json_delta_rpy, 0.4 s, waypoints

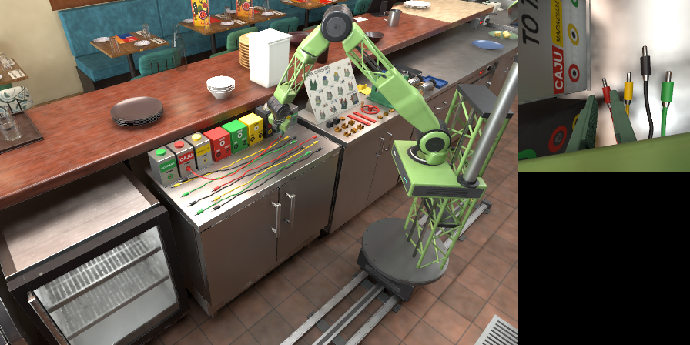R 771 -213 896, -5 -42 -90, -84 51 -19, 21. Base. Camera 756 1445 1913, 6 -79 -61, -100 -7 -1

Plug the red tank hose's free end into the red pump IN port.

{"arm": {"position": {"x": -0.3, "y": 0.0, "z": -19.8}, "rotation": {"roll": 0.0, "pitch": 0.0, "yaw": 0.1}}, "base": {"forward": -0.1, "left": -0.1, "turn_left": 0.0}}
